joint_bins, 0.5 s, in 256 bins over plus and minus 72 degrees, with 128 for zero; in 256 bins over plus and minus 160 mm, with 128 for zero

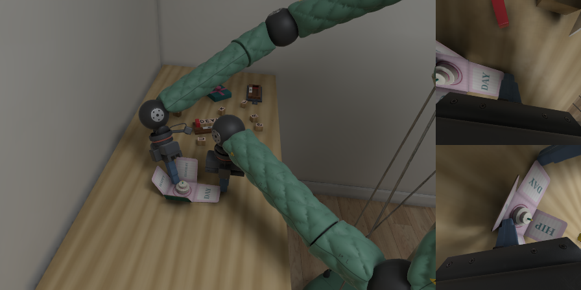R joints 54 26 -82 68 94 -73 -10, 770 -75 15, -35 36 -86, -60 62 50, 0. L joints 19 8 -46 94 20 -101 136, 619 -64 18, -1 0 -100, -100 2 1, 0. Torso joints 944. Base. Camera 606 608 717, 5 -78 -63, -99 -10 5

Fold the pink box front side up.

128 128 128 128 128 128 128 0 132 127 129 130 130 122 128 1 129 128 128 128
